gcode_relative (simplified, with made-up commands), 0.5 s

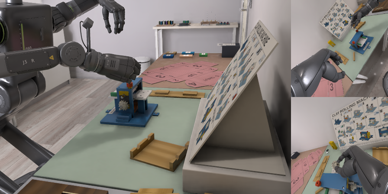R 559 -129 179, 10 87 -48, 99 -12 -3, 3, tips 15 33 124, 17 58 125, 6 44 67, -9 40 60, -20 38 55. L 382 154 274, 0 0 -100, -91 42 0, 29, tips 15 -25 124, 23 -69 126, 6 -69 125, -10 -40 66, -21 -39 59. Base. Camera 845 -948 402, -27 90 -34, 96 27 -5

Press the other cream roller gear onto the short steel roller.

T1 G91 G1 X-22.4 Y-37.6 Z0.3 A17.3 B-2.6 C1.8 S0.0
T2 G91 G1 X0.1 Y-0.3 Z0.0 A0.0 B0.0 C0.0 S28.9
